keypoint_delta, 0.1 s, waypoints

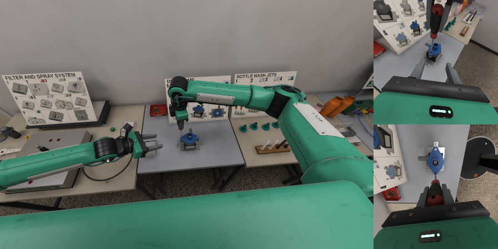R -30 527 408, 0 100 1, 27 1 -96, 33. L -139 552 319, 74 50 45, 53 -2 -85, 55. Base. Head -5 53. Camera 1623, 0 80 60, 100 0 0

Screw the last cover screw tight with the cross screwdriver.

R500496500508500467492499531 L500498500500503499499504499 B500500500 E499499
